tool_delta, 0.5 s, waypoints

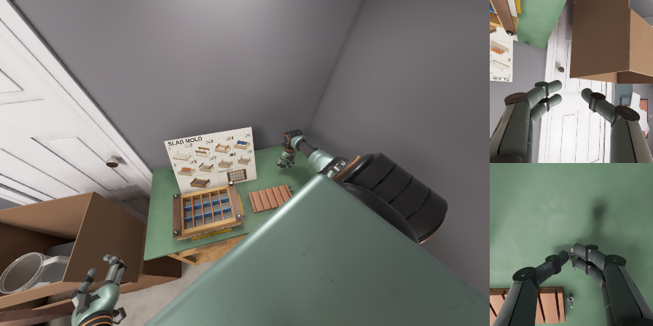R 234 788 564, 1 100 1, 96 -2 27, 5, tips 0 -12 145, 12 10 146, -12 10 147. L -404 545 38, -57 42 70, -77 2 -64, 28, tips 0 23 145, 12 -22 146, -12 -22 146. Base. Camera 1687, 0 80 60, 100 0 0

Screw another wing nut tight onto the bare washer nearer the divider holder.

R383361429498500481495t500512495i500491496m500490496 L500500499500500500499t500500500i500500500m500500500 B500500500
